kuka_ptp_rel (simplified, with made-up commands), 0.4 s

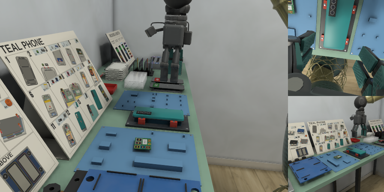R joints 144 5 62 102 -36 -68 59, 553 192 162, 0 -1 -100, 22 -98 1, 82. Torso joints 442. Camera 309 859 338, 42 -84 -34, -89 -46 4

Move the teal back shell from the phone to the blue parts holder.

PTP_REL {A1 -5.30, A2 -1.88, A3 -1.74, A4 -0.58, A5 -4.49, A6 3.64, A7 -5.72}
